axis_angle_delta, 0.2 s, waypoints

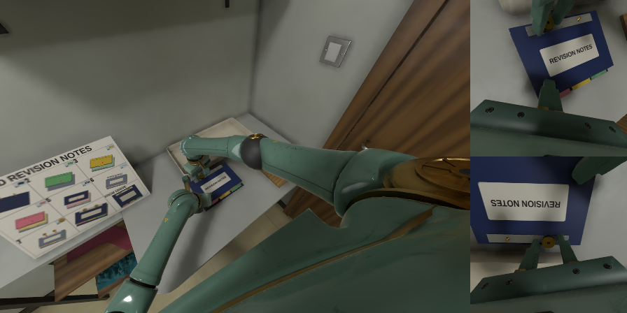R 549 -111 42, 0 0 -100, -36 93 0, 36. L 435 -79 37, 35 -37 -86, -46 -87 18, 0. Base. Head -31 50. Camera 109 -39 681, 55 -33 -77, -51 -86 0

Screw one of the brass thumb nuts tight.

right position: 0.0 0.0 -0.1; rotation: 0.00 0.00 1.00 17.5
left position: 0.0 0.1 -0.4; rotation: 0.73 0.68 -0.02 0.4
